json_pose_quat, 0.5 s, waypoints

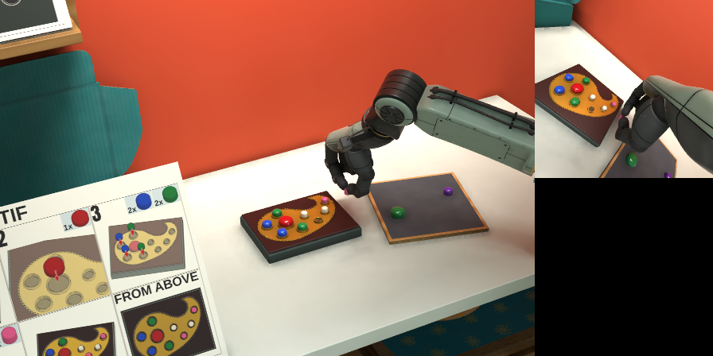R 457 491 63, 0 0 -100, 94 33 0, 0, tips 22 43 129, 25 67 131, 8 53 77, -13 50 69. Camera -843 790 899, 85 -10 -51, -16 -99 -7
{"arm": {"position": [0.457, 0.491, 0.063], "rotation": [0.000, -0.579, -0.815, -0.002], "gripper": 0.000, "thumb": [0.022, 0.043, 0.129], "index": [0.025, 0.067, 0.131], "middle": [0.008, 0.053, 0.077], "ring": [-0.013, 0.050, 0.069]}}

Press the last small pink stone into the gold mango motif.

{"arm": {"position": [0.435, 0.550, 0.042], "rotation": [-0.001, -0.642, -0.767, -0.001], "thumb": [0.023, 0.049, 0.125], "index": [0.026, 0.062, 0.128], "middle": [0.008, 0.054, 0.076], "ring": [-0.013, 0.051, 0.068]}}
